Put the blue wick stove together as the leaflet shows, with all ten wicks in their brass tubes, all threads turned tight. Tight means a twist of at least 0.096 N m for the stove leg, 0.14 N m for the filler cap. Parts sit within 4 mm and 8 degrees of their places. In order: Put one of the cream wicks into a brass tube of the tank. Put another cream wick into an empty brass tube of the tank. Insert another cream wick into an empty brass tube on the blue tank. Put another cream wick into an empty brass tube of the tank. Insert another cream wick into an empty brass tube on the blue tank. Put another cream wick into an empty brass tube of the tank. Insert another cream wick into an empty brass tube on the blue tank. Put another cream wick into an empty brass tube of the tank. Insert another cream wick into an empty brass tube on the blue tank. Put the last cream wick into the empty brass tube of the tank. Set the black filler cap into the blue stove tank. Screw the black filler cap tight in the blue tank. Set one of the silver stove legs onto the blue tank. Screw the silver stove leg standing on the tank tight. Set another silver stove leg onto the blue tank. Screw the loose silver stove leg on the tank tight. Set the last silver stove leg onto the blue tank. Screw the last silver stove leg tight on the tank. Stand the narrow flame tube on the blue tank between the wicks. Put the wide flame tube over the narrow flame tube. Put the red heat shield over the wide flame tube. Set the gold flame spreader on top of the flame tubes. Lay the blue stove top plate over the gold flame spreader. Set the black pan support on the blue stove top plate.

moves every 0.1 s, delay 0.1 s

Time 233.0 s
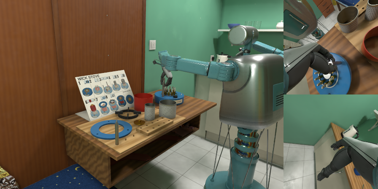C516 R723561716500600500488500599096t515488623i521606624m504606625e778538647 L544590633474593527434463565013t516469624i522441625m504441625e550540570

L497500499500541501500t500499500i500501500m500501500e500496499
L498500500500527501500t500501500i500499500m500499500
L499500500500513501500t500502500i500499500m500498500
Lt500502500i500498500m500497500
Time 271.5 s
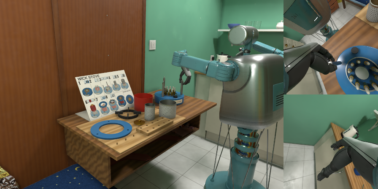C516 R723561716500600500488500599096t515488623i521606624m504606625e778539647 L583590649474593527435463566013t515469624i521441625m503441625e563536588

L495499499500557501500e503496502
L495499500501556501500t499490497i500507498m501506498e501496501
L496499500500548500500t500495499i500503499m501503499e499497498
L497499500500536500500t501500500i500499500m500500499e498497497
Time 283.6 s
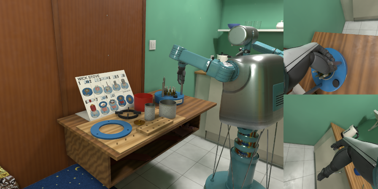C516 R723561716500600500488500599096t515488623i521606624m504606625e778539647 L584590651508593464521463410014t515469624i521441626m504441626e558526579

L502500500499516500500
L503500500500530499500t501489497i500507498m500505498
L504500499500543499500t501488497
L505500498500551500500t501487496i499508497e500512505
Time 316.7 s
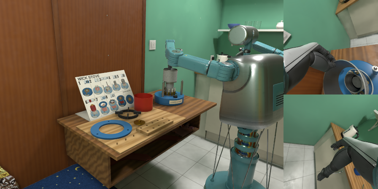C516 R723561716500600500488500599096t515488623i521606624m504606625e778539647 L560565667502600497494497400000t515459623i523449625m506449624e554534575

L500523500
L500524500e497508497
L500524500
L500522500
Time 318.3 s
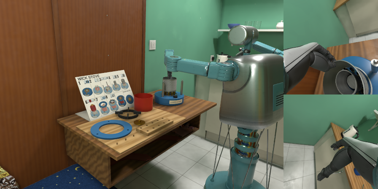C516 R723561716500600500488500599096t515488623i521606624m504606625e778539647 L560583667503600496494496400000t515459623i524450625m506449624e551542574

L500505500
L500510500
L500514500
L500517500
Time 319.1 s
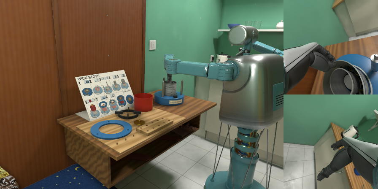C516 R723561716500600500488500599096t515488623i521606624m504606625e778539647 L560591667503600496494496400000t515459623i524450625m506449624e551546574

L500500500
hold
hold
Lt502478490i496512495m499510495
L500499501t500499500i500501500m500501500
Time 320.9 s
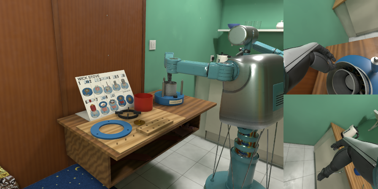C516 R723561716500600500488500599096t515488623i521606624m504606625e778539647 L560587667503600496494496400006t515464624i524443625m507443625e551545574

L494479496500494501500t500507500i499493500m500493500e499485497
L487480490498490501500e497483492
L475483482498487500500i500496500e493487485
L465490475497487500500e490494477
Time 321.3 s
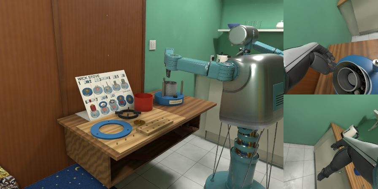C516 R723561716500600500488500599096t515488623i521606624m504606625e778539647 L556579665503600495504495400019t515470624i523437625m507436625e551539572

L459495470497488500500e489496475
L458499469498489500500
L458502469498490500500
L457505469498490500500
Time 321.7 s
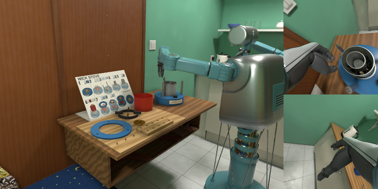C516 R723561716500600500488500599096t515488623i521606624m504606625e778539648 L539577652504600493522492403020t515471624i524436625m507436625e546538562

L457507469498490500500
L458509469498491500500e495501478
L458511469498491500500
L458512470498491500500
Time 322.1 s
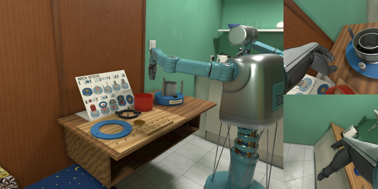C516 R723561716500600500488500599096t515488623i521606624m504606625e778539647 L521580639506599490535489407020t515471624i524436625m507436625e543539552

L459516470498490500500
L460517471498490500500
L463520472498489500500
L467522476497488500500
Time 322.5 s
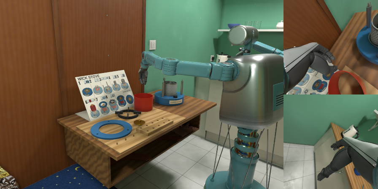C516 R723561716500600500488500599096t515488623i521606624m504606625e778539647 L504587626508599489548486413020t515471624i524436625m507436625e542542546

L476522483497488500500
L486520491498490500500
L494516496499494500500
L498512499
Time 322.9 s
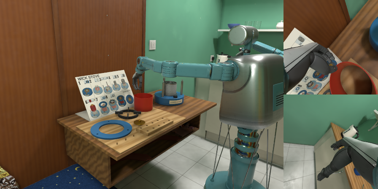C516 R723561716500600500488500599096t515488623i521606624m504606625e778539647 L495596619511599487561483423020t515471624i524436625m507436625e542546545

hold
L500502500
hold
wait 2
L500505500
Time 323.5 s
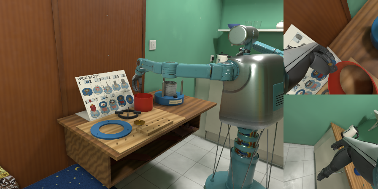C516 R723561716500600500488500599096t515488623i521606624m504606625e778539647 L495598619511599487561483423020t515471624i524436625m507436625e542547545

L500510499
L499514499e500502499
L499515500t500498500i500502500m500502500
L500512500t500496500i500504500m500504500
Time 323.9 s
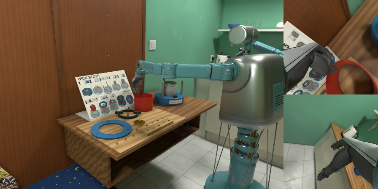C516 R723561716500600500488500599096t515488623i521606624m504606625e778539647 L495603619511599487561483423020t515471624i524436625m507436625e542548545

L500508500i500504500m500504500
L500504500t500496500i500505500m500504500
Lt500497500i500505500m500504500
Lt500497500i500505500m500505500
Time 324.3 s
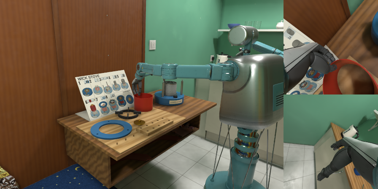C516 R723561716500600500488500599096t515488623i521606624m504606625e778539648 L495606619511599487561483423011t515466624i524441625m507441625e542549545

Lt500497500i500505500m500505500
Lt500497500i500505500m500505500
Lt500497500i500505500m500505500
Lt500496500
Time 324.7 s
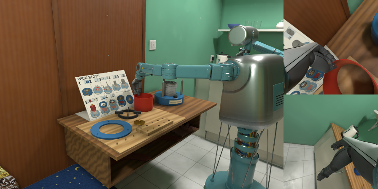C516 R723561716500600500488500599096t515488623i521606624m504606625e778539648 L495606619511599487561483423001t516463624i524447626m507447625e542549545

Lt499500500i500501500m499501500
Lt501483493i498508496m499508495
Lt504467483i495516492m498515490
Lt507457473i494522488m497521486
Lt507459474i492520489m497520487
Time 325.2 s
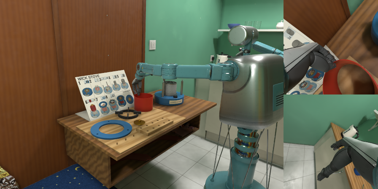C516 R723561716500600500488500599096t515488623i521606624m504606625e778539648 L495606619511599487561483423000t515461624i525450625m507449624e542549545

Lt507458473i491520489
hold
L500495500i493522488
L500486500
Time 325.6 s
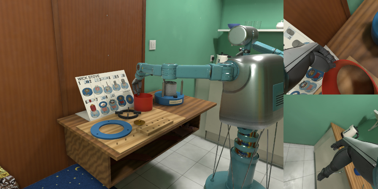C516 R723561716500600500488500599096t515488623i521606624m504606625e778539648 L495606619510599487561483423000t515460623i524450625m506449624e542549545

L500474500
L501463499
L501455501
L502451502499499500500
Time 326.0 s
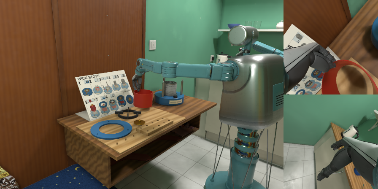C516 R723561716500600500488500599096t515488623i521606624m504606625e778539648 L495596619510599487562484423000t515460623i524450625m506449624e542546545

L507450506499498500500e503477509
L514449512500498499500e505476511
L521451519500498499500e507475516
L526455523499498500500
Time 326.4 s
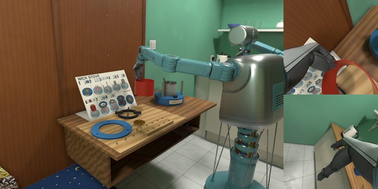C516 R723561716500600500488500599096t515488623i521606624m504606625e778539648 L498575622511599488563484424000t515460623i524450625m506449624e543537548

L530461527499498500500
L533466530500498500500
L535471532500498500500
L538474534500498500500
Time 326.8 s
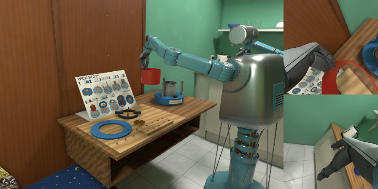C516 R723561716500600500488500599096t515488623i521606624m504606625e778539647 L510558633511599488565484426000t515460623i524450625m506449624e547528557

L540479535499498499500
L540484536499498499500e521486531
L541491537500498500500e521489531
L541497538500498500500e523494531
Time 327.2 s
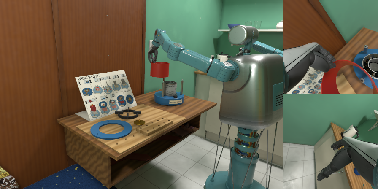C516 R723561716500600500488500599096t515488623i521606624m504606625e778539647 L526549648512599488568483428000t515460623i524450625m506449624e554522570

L539506535500497500500e521498529
L535516531500497500500
L525524523500498500500
L514528513500498500500
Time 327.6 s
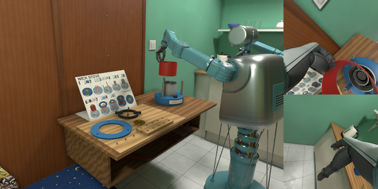C516 R723561716500600500488500599096t515488623i521606624m504606625e778540648 L543551662512599488570483431000t515460623i524450625m506449624e562521582

L506527505
L502520501
L500511500
L500504499500500499500
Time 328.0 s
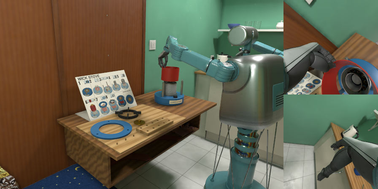C516 R723561716500600500488500599096t515488623i521606624m504606625e778540648 L547562666512599489572484432000t515460623i524450625m506449624e562526583

Lt509458473
hold
L500499500
hold
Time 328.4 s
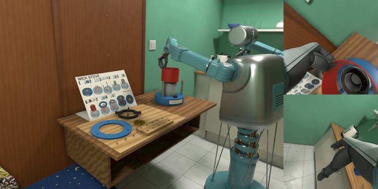C516 R723561716500600500488500599096t515488623i521606624m504606625e778540648 L547563666512599489572484432000t515460623i524450625m506449624e561527583

hold
L500503500501500499500
L500507500502499499500
L500513499502499499500
L500518499501500499500
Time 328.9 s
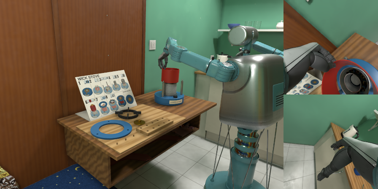C516 R723561716500600500488500599096t515488623i521606624m504606625e778540648 L547565666513599491572484432000t515460623i524450625m506449624e560527582

L500522500
L500523500e496509497
L500523500e497506497
L500523500e497509498
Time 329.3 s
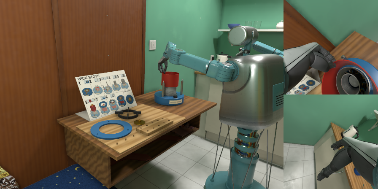C516 R723561716500600500488500599096t515488623i521606624m504606625e778540648 L547574666514599492572484432000t515460623i524450625m506449624e557532581

L500523500e497511499
L500521500
L500516500
L500511500
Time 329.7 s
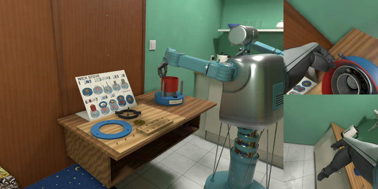C516 R723561716500600500488500599096t515488623i521606624m504606625e778539648 L547583666514599492572484432000t515460623i524450625m506449624e556536580

L500505500
hold
hold
hold
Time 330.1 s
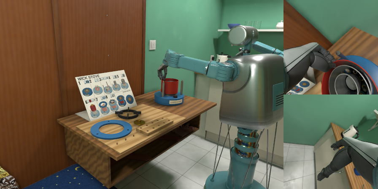C516 R723561716500600500488500599096t515488623i521606624m504606625e778539648 L547587666514599492572484432000t515460623i524450625m506449624e556537580

hold
L500501499
L500503499
L500504500
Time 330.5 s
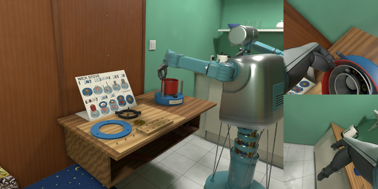C516 R723561716500600500488500599096t515488623i521606624m504606625e778539648 L547587666514599492572484432000t515460623i524450625m506449624e556537580

L500504500
L500503500
L500503499
hold
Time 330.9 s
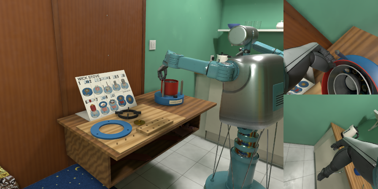C516 R723561716500600500488500599096t515488623i521606624m504606625e778539648 L547588666514599492572484432000t515460623i524450625m506449624e556538580

L500501500i493523487m498519488
L501503500
L501505500
L500506499
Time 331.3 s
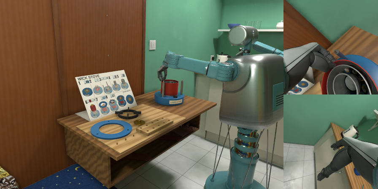C516 R723561716500600500488500599096t515488623i521606624m504606625e778539648 L547590666514599492572484432000t515460623i524450625m506449624e555539580

L500506499
L500503500
hold
hold
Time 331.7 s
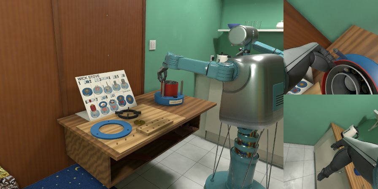C516 R723561716500600500488500599096t515488623i521606624m504606625e778539648 L547592666514599492572484432000t515460623i524450625m506449624e555540580

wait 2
Lt505477490i496512495m499510495
Lt499500500i500501500m500501500
Lt500501500i501499500m500499500
L500499500500500500500t501501500i501499500m501499500
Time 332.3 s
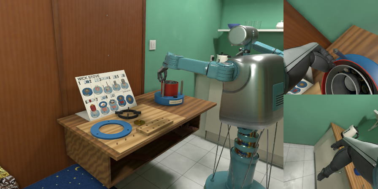C516 R723561716500600500488500599096t515488623i521606624m504606625e778539648 L547591666514599492572484432000t514461624i522449626m504449625e555540580

L501496500t501502499i500498499m500498499
L501492500t501503500i500498499m500498499
L500490500t500504500i500498499m500498499
L500492499
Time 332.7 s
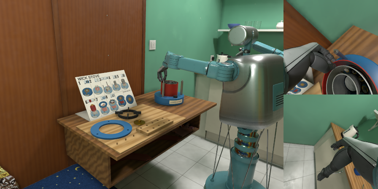C516 R723561716500600500488500599096t515488623i521606624m504606625e778539648 L547590666514599492572484432002t515462623i524446625m505446625e555539580

L500496499t500501500i500498500m501499500
Lt500499501i500497501m501498501
hold
hold
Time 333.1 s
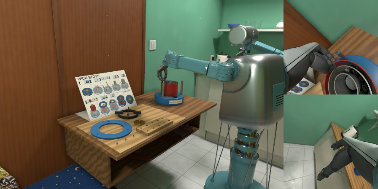C516 R723561716500600500488500599096t515488623i521606624m504606625e778539648 L547588666514599492572484432006t515465624i524444625m506444624e556538580

hold
Lm500499500
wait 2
L500494500
L500489500
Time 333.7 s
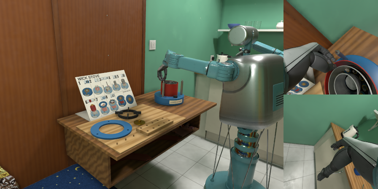C516 R723561716500600500488500599096t515488623i521606624m504606625e778539648 L547588666514599492572484432007t515464624i524443626m506442625e556538580

L500489500
L500492500
L500495500
hold
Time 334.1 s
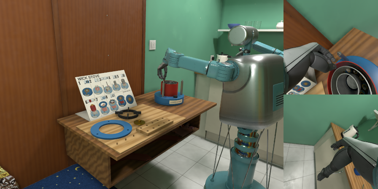C516 R723561716500600500488500599096t515488623i521606624m504606625e778539648 L547583666514599492572484432007t515464624i524443626m506442625e556537580

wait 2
Lt500502500i500497500
Lt500511502i500485503m499507493
Lt500528503i499469503m499517476
Lt500540500i493460499m500515459
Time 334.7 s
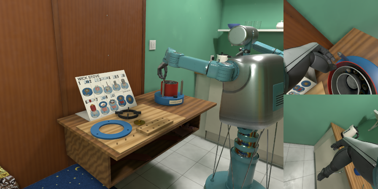C516 R723561716500600500488500599096t515488623i521606624m504606625e778539648 L547583666514599492572484432012t515467625i524438627m506444623e556536580

Lt501536496i493468495m501506461
Li494482495m501499477
hold
Li498498499m500499496
